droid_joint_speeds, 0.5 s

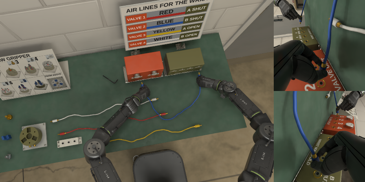R joints 61 50 -89 62 -24 28 30, 646 -298 58, 75 1 -67, 0 100 1, 2, tips 14 29 104, 13 50 106, 5 38 52, -9 36 47, -18 35 42. L joints 68 29 -100 74 48 -9 -32, 646 51 58, 74 0 -67, 0 100 0, 2, tips 13 -30 104, 14 -51 106, 5 -38 52, -9 -36 47, -19 -35 43. Torso joints 846. Base. Camera 348 141 1263, 23 -4 -97, -18 -98 0

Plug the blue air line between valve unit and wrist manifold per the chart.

[0.00, -0.03, 0.01, -0.05, 0.00, 0.04, -0.01, 1.00, -0.006, -0.031, 0.018, -0.008, 0.030, 0.018, 0.000, 0.000, 0.000, 0.000, 0.000, 0.000, 0.000, 0.000, 0.000, 0.00, -0.01, 0.00, -0.03, 0.02, 0.00, 0.00, 1.00, -0.001, 0.030, 0.018, -0.007, -0.030, 0.020, 0.000, 0.000, 0.000, 0.000, 0.000, 0.000, 0.000, 0.000, 0.000, 0.000, 0.000, 0.000, 0.000]
